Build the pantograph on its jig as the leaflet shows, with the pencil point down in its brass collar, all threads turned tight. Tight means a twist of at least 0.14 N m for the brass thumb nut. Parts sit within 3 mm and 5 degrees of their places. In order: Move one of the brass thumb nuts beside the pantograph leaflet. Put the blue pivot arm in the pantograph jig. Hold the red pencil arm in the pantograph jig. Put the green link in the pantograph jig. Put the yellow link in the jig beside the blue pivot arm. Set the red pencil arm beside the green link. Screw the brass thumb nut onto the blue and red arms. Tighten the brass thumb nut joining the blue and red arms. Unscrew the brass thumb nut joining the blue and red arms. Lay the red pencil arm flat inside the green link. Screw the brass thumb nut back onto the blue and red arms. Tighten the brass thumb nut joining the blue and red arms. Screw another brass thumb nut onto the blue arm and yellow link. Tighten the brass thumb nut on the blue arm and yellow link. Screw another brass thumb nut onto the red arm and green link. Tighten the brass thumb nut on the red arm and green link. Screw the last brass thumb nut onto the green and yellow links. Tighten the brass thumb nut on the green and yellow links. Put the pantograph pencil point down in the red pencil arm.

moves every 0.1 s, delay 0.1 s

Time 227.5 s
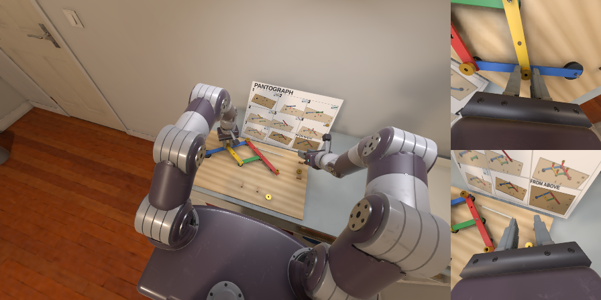C557 R588679363486572568598501519034e583575297 L501696386499600501401499487023e488585343 E519557

L499499499500557500500
L499499499500558500500
L499499499500558500500
L499499499500558500500
L499499499500557500500
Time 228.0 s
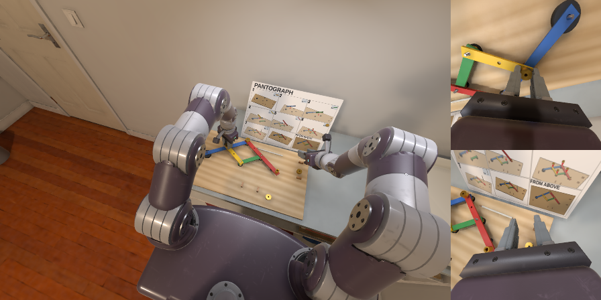C557 R588679364486572569598501519034e583575297 L501696386500600501439499579023e488585343 E519557

L499499499500557500500
L499499499501558500500
L499499499501558500500
L499499499500558500500
L499499499500558500500
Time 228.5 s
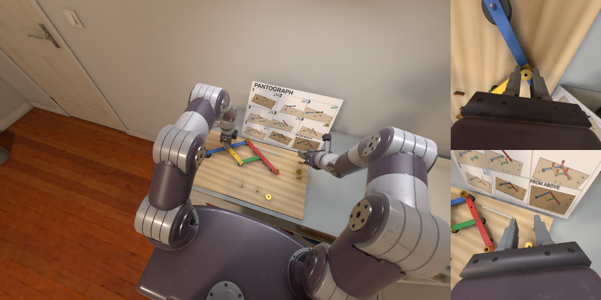C557 R588679364486571569598501519034e583575297 L501696386500600501537499593023e488585343 E519557

L499499499501558500500
L499499499501558500500
L499499499500554500500
L499499500500538500500
L499499500500521500510
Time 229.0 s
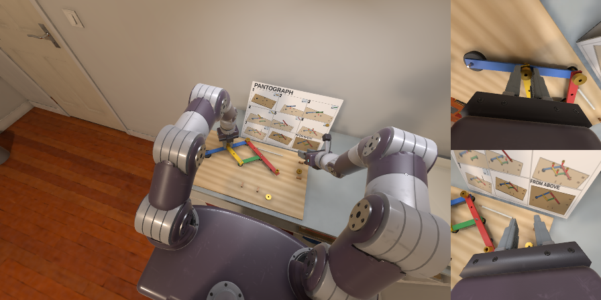C557 R588679364486572568598501519034e583575297 L501696386500600501598500519023e488585343 E519557

hold
L499499499500502500500
hold
L500499499501496500500
L500499499501477500500
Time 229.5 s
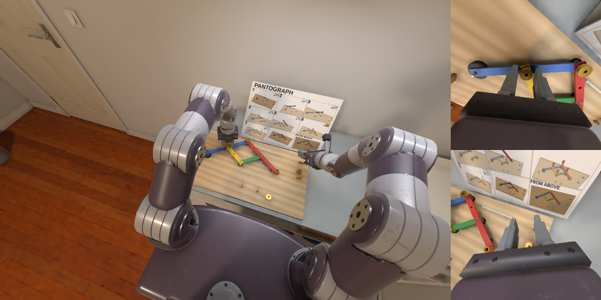C557 R588679364486572569598501519034e583575297 L501696386499600501600500508033e488585343 E519557

L500499499500456500500
L500499499500445500500
L500499499500443500500
L499499499500442500500
L499499500500442500500
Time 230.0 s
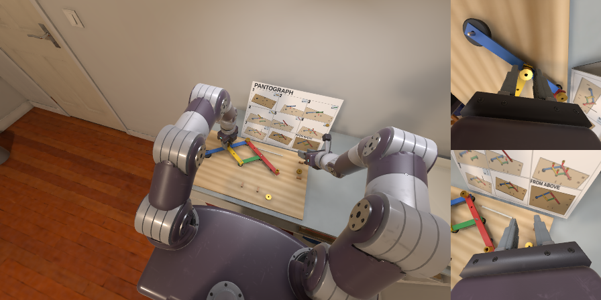C557 R588679364486572568598501519034e583575297 L501696386499600501562499579033e488585343 E519557

L500499500500442500500
L500499499500442500500
L500499499500442500500
L499499499500443500500
L499499499500443500500
